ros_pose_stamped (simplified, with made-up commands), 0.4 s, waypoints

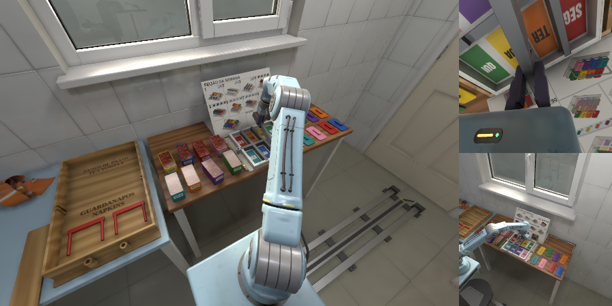R 611 -339 104, 2 23 -97, 25 94 22, 13. Base. Camera 11 147 661, 61 -32 -72, -46 -89 0
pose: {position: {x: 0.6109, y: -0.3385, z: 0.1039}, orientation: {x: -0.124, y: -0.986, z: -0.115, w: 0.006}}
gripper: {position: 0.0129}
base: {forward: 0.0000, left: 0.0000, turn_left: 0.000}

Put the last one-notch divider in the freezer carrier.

pose: {position: {x: 0.6015, y: -0.4021, z: 0.0744}, orientation: {x: -0.011, y: -0.992, z: -0.122, w: 0.011}}
gripper: {position: 0.0001}
base: {forward: 0.0000, left: -0.0001, turn_left: 0.000}
